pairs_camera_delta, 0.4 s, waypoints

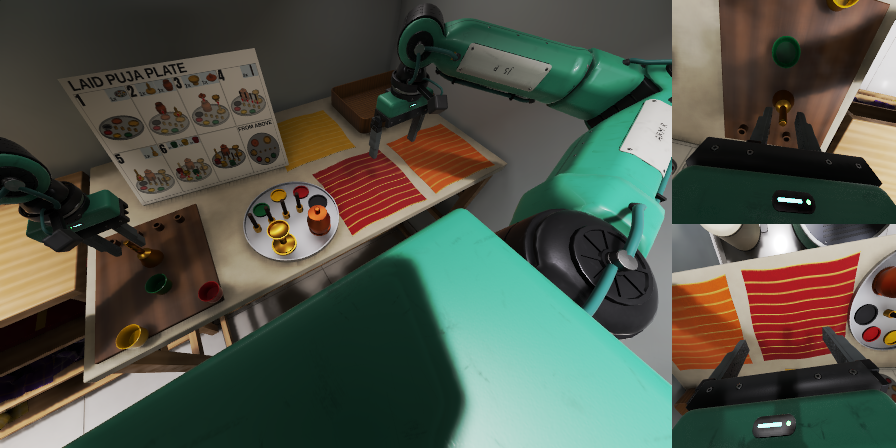R 140 -196 546, 0 54 84, -85 44 -29, 110. L -430 43 461, 0 54 84, -86 44 -28, 34. Base. Head -32 57. Camera 1260, 0 -54 -84

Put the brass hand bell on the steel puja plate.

R: position x=+0 y=+0 z=+0 | L: position x=+0 y=+10 z=+15 rotation rx=+0.0 ry=-0.2 rz=+0.0 | base forward=+0 left=+0 turn_left=+0.0
